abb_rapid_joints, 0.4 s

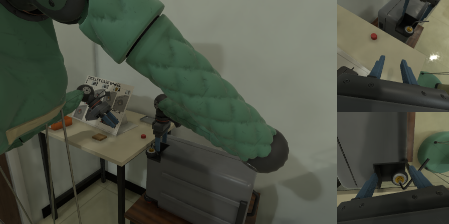R joints 24 49 -52 114 48 -88 -37, 582 -261 61, 0 0 -100, -100 3 0, 80. L joints 2 9 -17 113 48 -85 126, 600 5 111, 12 -70 -70, -99 -17 0, 40. Torso joints 856. Base. Camera -262 -534 559, 90 26 -35, 31 -95 7
T_ROB_R: MoveAbsJ [23.9,49.0,-52.1,114.2,47.6,-88.2,-36.6], vmax, fine, tool0;
T_ROB_R: g_MoveTo 79.6;
T_ROB_L: MoveAbsJ [1.6,9.3,-17.3,112.9,48.0,-84.9,126.3], vmax, fine, tool0;
T_ROB_L: g_MoveTo 39.7;
Set_torso [855.7];
Set_base [0.0,0.0,0.0];

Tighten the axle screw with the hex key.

T_ROB_R: MoveAbsJ [26.7,41.4,-56.4,113.9,44.4,-92.8,-36.1], vmax, fine, tool0;
T_ROB_L: MoveAbsJ [1.7,9.3,-17.3,112.8,48.0,-84.9,126.3], vmax, fine, tool0;
Set_base [-0.1,-0.1,0.0];
